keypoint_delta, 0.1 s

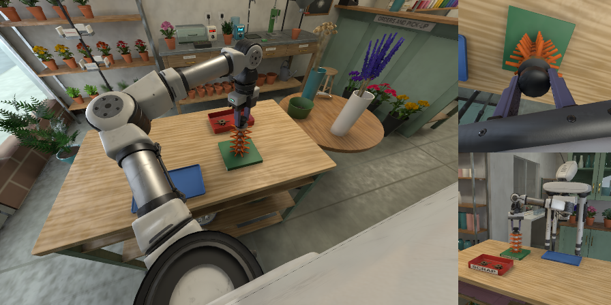R 50 362 490, -1 100 0, 72 1 69, 39. Base. Camera 559, 0 75 66, 100 0 0

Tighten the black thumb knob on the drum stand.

R500500501496500527505500473
